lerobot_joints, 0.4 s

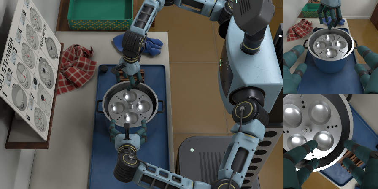R joints 98 27 -93 96 -88 83 -64, 488 -41 209, 12 8 -99, 68 -73 3, 43, tips 18 -30 131, 19 30 131, -19 30 131, -19 -30 131. L joints 52 67 -42 92 -43 80 -161, 476 220 290, 0 -90 -44, -100 0 0, 90, tips 19 53 131, 19 -53 131, -19 -53 131, -19 53 131. Torso joints 702. Base. Camera 435 930 1503, 0 -57 -82, -100 0 0
{"right_j1.pos": 98.3, "right_j2.pos": 26.6, "right_j3.pos": -93.2, "right_j4.pos": 96.2, "right_j5.pos": -87.6, "right_j6.pos": 83.1, "right_j7.pos": -63.7, "right_grip.pos": 39, "right_thumb_x.pos": 18.4, "right_thumb_y.pos": -29.7, "right_thumb_z.pos": 131.0, "right_index_x.pos": 18.6, "right_index_y.pos": 29.9, "right_index_z.pos": 130.8, "right_middle_x.pos": -18.6, "right_middle_y.pos": 29.7, "right_middle_z.pos": 131.2, "right_ring_x.pos": -18.6, "right_ring_y.pos": -29.7, "right_ring_z.pos": 130.9, "left_j1.pos": 51.9, "left_j2.pos": 67.0, "left_j3.pos": -42.0, "left_j4.pos": 92.1, "left_j5.pos": -43.4, "left_j6.pos": 80.1, "left_j7.pos": -161.3, "left_grip.pos": 80, "left_thumb_x.pos": 18.6, "left_thumb_y.pos": 52.9, "left_thumb_z.pos": 131.4, "left_index_x.pos": 18.6, "left_index_y.pos": -52.8, "left_index_z.pos": 131.4, "left_middle_x.pos": -18.6, "left_middle_y.pos": -52.8, "left_middle_z.pos": 130.9, "left_ring_x.pos": -18.6, "left_ring_y.pos": 52.9, "left_ring_z.pos": 130.8, "t1.pos": 702.4, "forward.pos": 0.0, "left.pos": 0.0, "turn_left.pos": 0.0}

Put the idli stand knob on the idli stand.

{"right_j1.pos": 98.2, "right_j2.pos": 35.8, "right_j3.pos": -94.9, "right_j4.pos": 86.0, "right_j5.pos": -84.6, "right_j6.pos": 85.5, "right_j7.pos": -97.9, "right_grip.pos": 39, "right_thumb_x.pos": 18.4, "right_thumb_y.pos": -29.5, "right_thumb_z.pos": 131.1, "right_index_x.pos": 18.6, "right_index_y.pos": 29.8, "right_index_z.pos": 130.9, "right_middle_x.pos": -18.6, "right_middle_y.pos": 29.4, "right_middle_z.pos": 131.1, "right_ring_x.pos": -18.6, "right_ring_y.pos": -29.9, "right_ring_z.pos": 130.8, "left_j1.pos": 51.9, "left_j2.pos": 67.0, "left_j3.pos": -42.0, "left_j4.pos": 92.1, "left_j5.pos": -43.3, "left_j6.pos": 80.2, "left_j7.pos": -161.2, "left_grip.pos": 80, "left_thumb_x.pos": 18.6, "left_thumb_y.pos": 53.0, "left_thumb_z.pos": 131.4, "left_index_x.pos": 18.6, "left_index_y.pos": -53.0, "left_index_z.pos": 131.4, "left_middle_x.pos": -18.6, "left_middle_y.pos": -52.9, "left_middle_z.pos": 131.5, "left_ring_x.pos": -18.6, "left_ring_y.pos": 52.6, "left_ring_z.pos": 131.4, "t1.pos": 701.7, "forward.pos": 0.0, "left.pos": -0.1, "turn_left.pos": 0.0}
